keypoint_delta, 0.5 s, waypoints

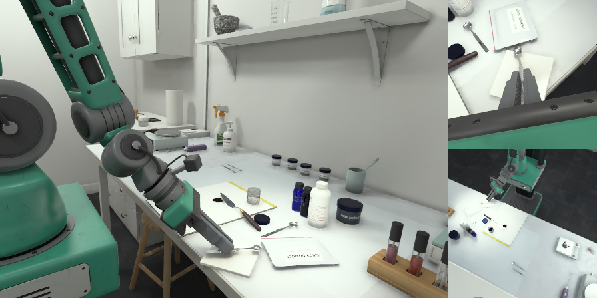R 15 317 488, 70 71 6, 9 0 -100, 8. Camera 348, 1 24 97, 100 -4 0

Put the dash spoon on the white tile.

R500508500501500493499500508
